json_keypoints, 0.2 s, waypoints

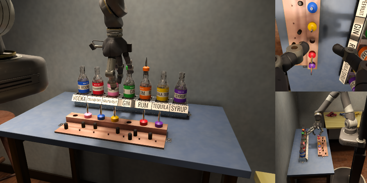R 468 -61 200, 5 2 -100, 95 30 5, 45, tips 0 -36 176, 30 125 157, 0 33 178, -30 124 157. Camera -139 -516 406, 82 48 -31, 51 -86 1
{"arm": {"points": [462.8, -63.1, 320.1, 437.0, -70.7, 198.7, 499.5, -51.3, 201.8], "thumb": [0.0, -35.6, 175.9], "index": [30.3, 124.8, 156.8], "middle": [0.0, 33.1, 177.7], "ring": [-30.3, 124.3, 156.9]}}

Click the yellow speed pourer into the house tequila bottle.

{"arm": {"points": [448.0, -66.3, 274.2, 422.3, -74.2, 152.7, 484.8, -54.7, 156.0], "thumb": [0.0, -36.1, 176.0], "index": [30.3, 125.0, 156.8], "middle": [0.0, 33.2, 177.6], "ring": [-30.3, 123.6, 157.6]}}
